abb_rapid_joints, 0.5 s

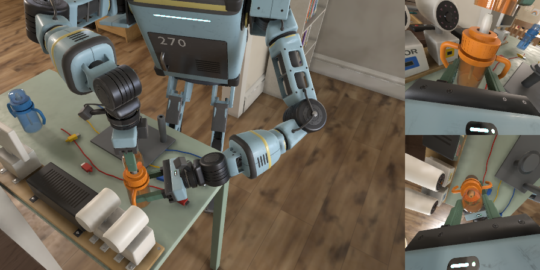R joints 128 7 -103 70 -76 83 132, 566 -13 175, 0 -1 -100, -95 -32 0, 46. L joints 71 30 -67 87 119 -19 110, 568 -12 56, 36 -91 -21, -93 -37 0, 58. Torso joints 406. Base. Camera 1013 259 739, -70 -16 -70, -23 97 1
T_ROB_R: MoveAbsJ [127.5,7.4,-102.9,70.5,-75.9,83.3,132.2], vmax, fine, tool0;
T_ROB_R: g_MoveTo 45.6;
T_ROB_L: MoveAbsJ [70.6,30.3,-67.1,87.0,119.2,-18.6,109.7], vmax, fine, tool0;
T_ROB_L: g_MoveTo 57.9;
Set_torso [406.0];
Set_base [0.0,0.0,0.0];

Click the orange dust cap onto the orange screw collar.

T_ROB_R: MoveAbsJ [126.3,6.6,-103.6,69.3,-76.8,82.4,131.8], vmax, fine, tool0;
T_ROB_R: g_MoveTo 36.6;
T_ROB_L: MoveAbsJ [70.7,30.3,-67.2,87.1,119.2,-18.6,109.9], vmax, fine, tool0;
T_ROB_L: g_MoveTo 53.0;
Set_base [-0.1,-0.1,0.0];
